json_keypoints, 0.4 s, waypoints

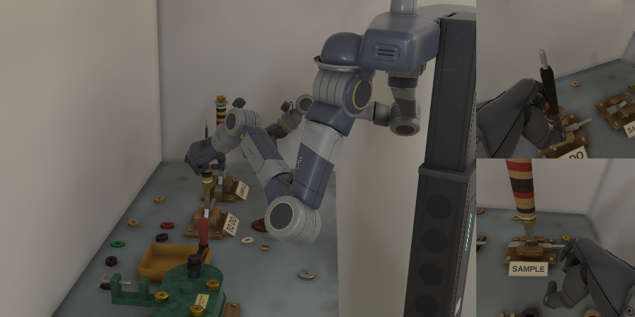R 500 -164 79, -5 50 -87, 100 9 -1, 25, tips 16 19 107, 16 74 107, 6 44 74, -10 41 66, -21 39 59. L 471 152 165, 18 -47 -86, -93 -37 0, 13, tips 16 -27 107, 17 -65 108, 6 -45 62, -10 -43 56, -22 -42 51. Base. Camera -433 1482 782, 49 -80 -34, -85 -52 1
{"right": {"points": [505.9, -223.9, 183.1, 477.2, -166.2, 79.4, 522.0, -162.2, 79.0], "thumb": [16.4, 19.1, 106.7], "index": [16.4, 74.4, 107.4], "middle": [6.5, 43.6, 74.1], "ring": [-9.6, 40.5, 65.9], "little": [-21.4, 39.0, 59.4]}, "left": {"points": [449.0, 207.9, 268.7, 455.6, 145.5, 165.1, 486.6, 157.6, 165.1], "thumb": [16.2, -26.9, 106.8], "index": [17.4, -65.4, 108.1], "middle": [6.5, -44.9, 62.4], "ring": [-9.9, -43.1, 56.0], "little": [-22.0, -42.2, 50.7]}, "base": [0.0, 0.0, 0.000]}

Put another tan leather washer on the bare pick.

{"right": {"points": [505.7, -223.8, 183.2, 477.5, -166.1, 79.4, 521.8, -162.1, 79.1], "thumb": [16.5, 18.4, 107.0], "index": [16.4, 74.0, 107.8], "middle": [6.5, 43.4, 73.7], "ring": [-9.6, 40.5, 65.2], "little": [-21.2, 39.1, 59.5]}, "left": {"points": [448.7, 207.6, 263.8, 461.6, 147.9, 160.0, 480.2, 155.3, 160.0], "thumb": [16.6, -28.9, 105.7], "index": [18.4, -61.4, 107.1], "middle": [6.5, -44.9, 62.3], "ring": [-10.0, -42.9, 55.9], "little": [-21.7, -42.2, 50.6]}}
